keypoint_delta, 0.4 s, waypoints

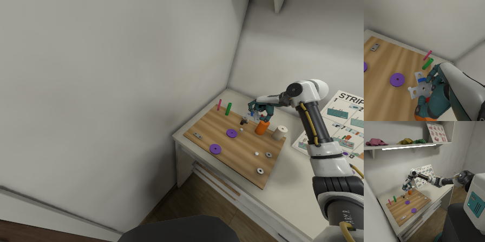R 349 465 472, -10 99 -6, -51 0 86, 21, tips 16 21 107, 17 70 108, 6 45 63, -11 43 56, -22 42 51. Base. Head -8 43. Camera 598, 0 72 69, 100 0 0

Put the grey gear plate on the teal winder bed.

R515486495499500511505500477t500504499i501493498m500500500r500500500l500500500 B500500500
